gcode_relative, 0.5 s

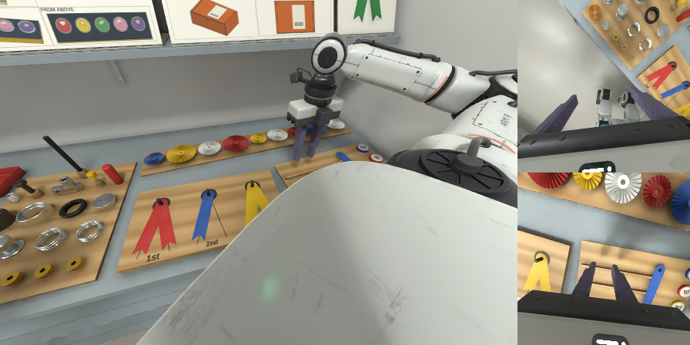R 265 -468 74, 0 1 -100, -48 -88 -1, 38. L 382 198 248, 0 -1 -100, 30 -95 0, 128. Base. Head -52 46. Camera 120 -63 415, 43 -55 -72, -78 -62 0

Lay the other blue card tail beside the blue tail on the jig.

T1 G91 G1 X-60.1 Y-101.2 Z-3.7 A-0.1 B0.2 C-1.5 S38.4
